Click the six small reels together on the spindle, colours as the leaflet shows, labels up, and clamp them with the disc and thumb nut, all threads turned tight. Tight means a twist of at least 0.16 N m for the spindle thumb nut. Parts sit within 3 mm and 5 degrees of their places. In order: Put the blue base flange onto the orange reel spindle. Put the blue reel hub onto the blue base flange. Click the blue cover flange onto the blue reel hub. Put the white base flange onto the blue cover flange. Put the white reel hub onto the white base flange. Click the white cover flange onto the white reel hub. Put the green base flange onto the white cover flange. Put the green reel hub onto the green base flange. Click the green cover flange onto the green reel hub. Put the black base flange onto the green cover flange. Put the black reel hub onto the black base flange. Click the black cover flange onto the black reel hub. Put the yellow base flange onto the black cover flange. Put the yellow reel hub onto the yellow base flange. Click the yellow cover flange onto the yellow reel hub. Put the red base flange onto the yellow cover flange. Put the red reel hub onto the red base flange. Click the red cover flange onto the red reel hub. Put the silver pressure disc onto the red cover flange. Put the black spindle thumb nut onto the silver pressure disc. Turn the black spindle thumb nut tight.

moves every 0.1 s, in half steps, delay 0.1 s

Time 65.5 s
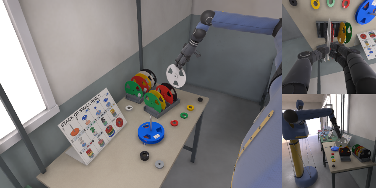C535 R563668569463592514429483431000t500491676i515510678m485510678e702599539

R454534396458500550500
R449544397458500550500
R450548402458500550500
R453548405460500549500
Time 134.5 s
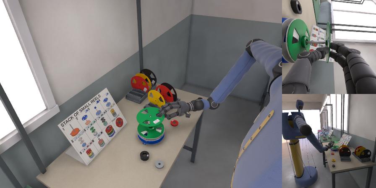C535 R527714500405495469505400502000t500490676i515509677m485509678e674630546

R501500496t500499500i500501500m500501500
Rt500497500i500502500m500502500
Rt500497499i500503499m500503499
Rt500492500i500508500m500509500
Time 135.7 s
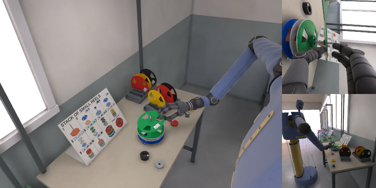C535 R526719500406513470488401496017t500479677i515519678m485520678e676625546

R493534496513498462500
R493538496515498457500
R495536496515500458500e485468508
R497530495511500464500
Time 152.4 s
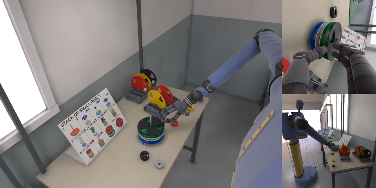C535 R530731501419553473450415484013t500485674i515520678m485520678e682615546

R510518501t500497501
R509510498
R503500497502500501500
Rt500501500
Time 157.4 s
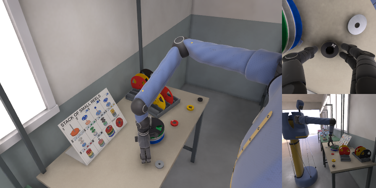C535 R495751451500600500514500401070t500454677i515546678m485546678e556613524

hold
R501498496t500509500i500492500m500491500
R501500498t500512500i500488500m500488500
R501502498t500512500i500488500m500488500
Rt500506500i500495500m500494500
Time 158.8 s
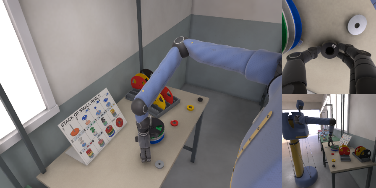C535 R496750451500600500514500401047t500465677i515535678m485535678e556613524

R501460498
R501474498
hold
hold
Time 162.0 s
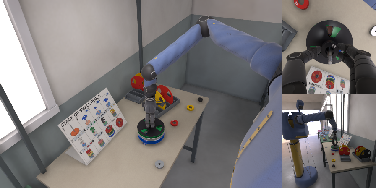C535 R507726495500600500488500401047t500465677i515535678m485535678e591592544

R501512498t500523492i500482495m500482495
R501514498
R501512498t500523493
R501512496
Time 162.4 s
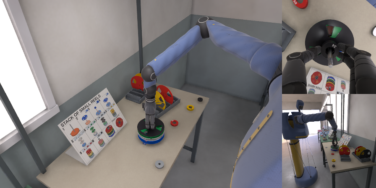C535 R507728495500600500488500401046t500466676i515535678m485535678e590593544

R501512496m500481495
R501510496
R501510496
hold
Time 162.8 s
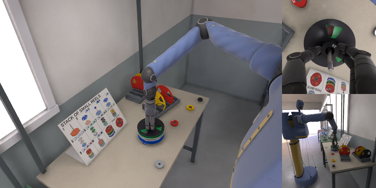C535 R507730495500600500488500401046t500466676i515535678m485534678e590595543

hold
R501502498t500518495i500486497m500486497
R503496497t500506498i500495499m500495499
R503496497t500499500i500501500m500501500
Rt500498500i500502500m500502500
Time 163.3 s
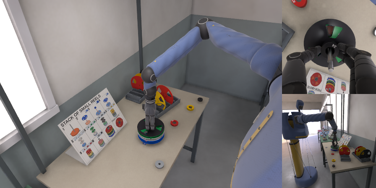C535 R507730495500600500488500401046t500466676i515535678m485535678e590595544

R501496496t500497500i500503500m500503500
Rt500496500i500504500m500504500
Rt500493500i500505500m500505500
R501494498t500495500i500503500m500503500
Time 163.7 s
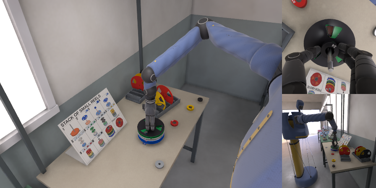C535 R507730495500600500488500401054t500462676i515539678m485538678e590595544

R501478498
R501458498t500504500i500496500m500496500
R501430496t500512500i500489500m500488500
R501408496i500488500m500488500
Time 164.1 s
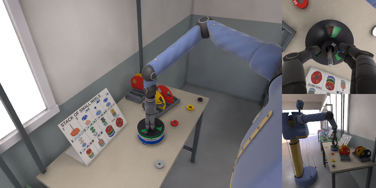C535 R508726495500600500488500401060t500458676i515541678m485540678e591593544

R499398496t500512500i500489500m500488500e516446501
R500406500t500503500i500498500m500498500e513446498
R504428516502502501500t500513497i500491498m500491498
R507450538503504505500t500506500i500494500m500493500
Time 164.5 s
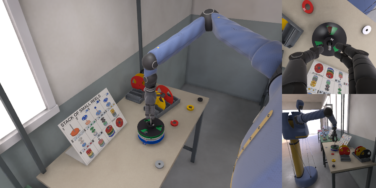C535 R508707495499600500488500401034t500472676i515528678m485527678e595582544

R515468569502508509500t500508501i500490501m500490501
R519478596502510513500t500501502i500497501m500497501
R523484611506510516500t500503500i500496500m500496500e605510525
R523488618507510517500t500506498i500495498m500494498e604512521
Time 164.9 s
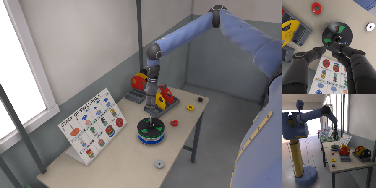C535 R510700509493600501483500401017t500480677i515520678m485519678e610580548

R521492617505510518500t500515494i500488496m500487496e602518516
R521496619505512518500t500502500i500499500m500498500e605520513
R523498620507512519500t500505499i500496500m500496499e600524509
R525498620507512519500t500492503i500504502m500506502e594526505
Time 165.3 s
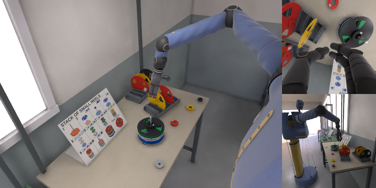C535 R514698534481598506476501403000t500490673i515512676m485510676e631582551

R523498620507512519500e587528503
R523500620507512519500t500494502e579530501
R523500620507510519500e576526498
R523504620506510521500e570528496
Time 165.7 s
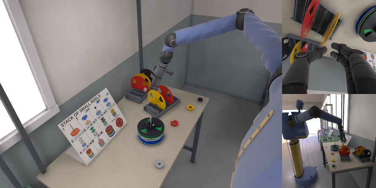C535 R518699557471595511469501405010t500483676i515515677m485515678e649587552

R523504620508512521500e560526495
R523502620509512519500
R521502619507512519500
R521504619506512521500
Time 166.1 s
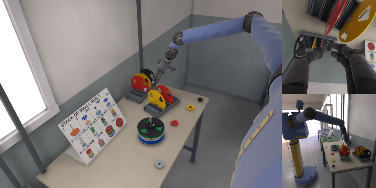C535 R523700587459589518460500408011t500482676i515516678m485516678e661592551

R521506617508512521500
R524506616509512519500e522520496
R519504604507510519500e511518499
R515502588506510516500e500516500
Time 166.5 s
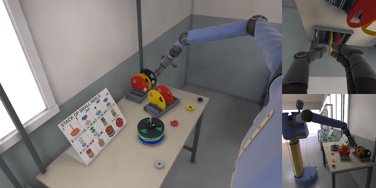C535 R528702612449583525453498412011t500482676i515516678m485516678e668597550

R512500564505508512500
R507498540506504508500
R503496518
R501498502501502502500
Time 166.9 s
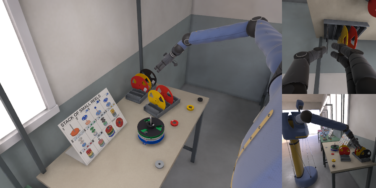C535 R530703628444577530449496414011t500482676i515516678m485516678e669599550

hold
R499496496
hold
hold
hold
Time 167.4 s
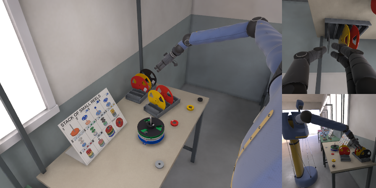C535 R530703629444577531448496415011t500482676i515516678m485516678e669599550

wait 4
R489510501
R477524506
R467538511
R467542511
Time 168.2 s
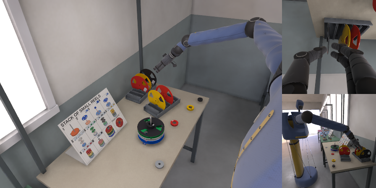C535 R529705629444577530448496415011t500482676i515516678m485516678e666600551

R474536511
R481526509
R485518508
R486516506502500501500
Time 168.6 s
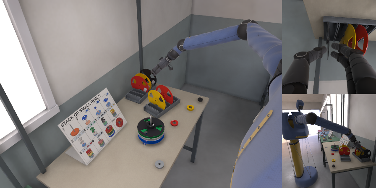C535 R522714633444577530448496415011t500482676i515516678m485516678e657603552

R491508503
hold
hold
hold
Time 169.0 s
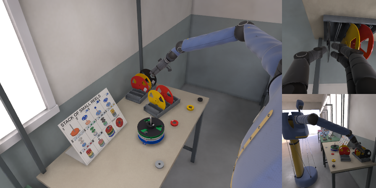C535 R520717634444577531448496415011t500482676i515516678m485516678e653604552

R499496498t500504500i500497500m500496500e483498501
R497498497i500496500e478500504
Rt500505500m500495500e485506502
Rt500505500i500496500m500495500
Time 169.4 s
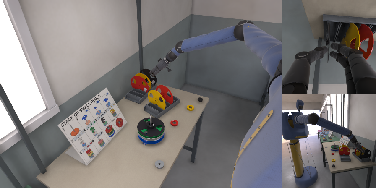C535 R519717634444577531448496415005t500486676i515513678m485513678e652604552

Rt500504500i500496500m500495500
Rt500499500i500496500m500499500
Rt500499500i500499501
R501492496t500512495i500493497m500491496
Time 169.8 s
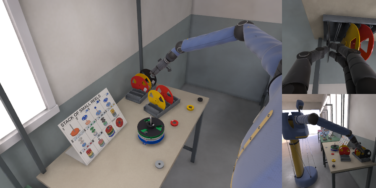C535 R520717634444577531448496415001t500487677i515510678m485510679e653604552

R506478495t500524488i500486493m500483492
R511456491t500530483i500479489m500477488
R519432485m500477488
R529414479
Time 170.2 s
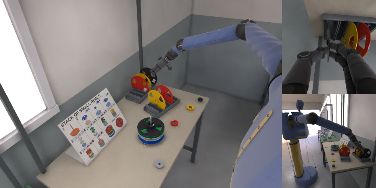C535 R521712633443576531448496415000t500491676i515509677m485509678e655602552

R535396475
R539384474i500479489e555468489
R539382474e556468488
R535392473e550476488
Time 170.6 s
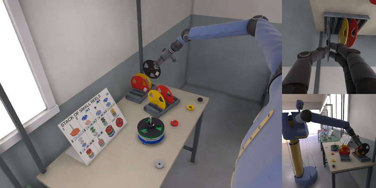C535 R527694629443576531448496415000t500491676i515509677m485509678e669597550

R527418466496500501500
R517442457490500505500
R507466433480500513500
R500480408471498521500
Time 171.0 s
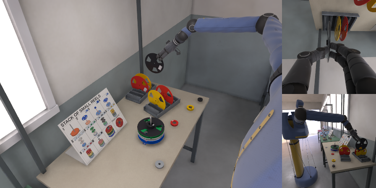C535 R533675621441576528448491415000t500491676i515509677m485509678e680593547

R496490388463498526500
R495498377460498530500
R493504371457496531500
R491510370457496531500
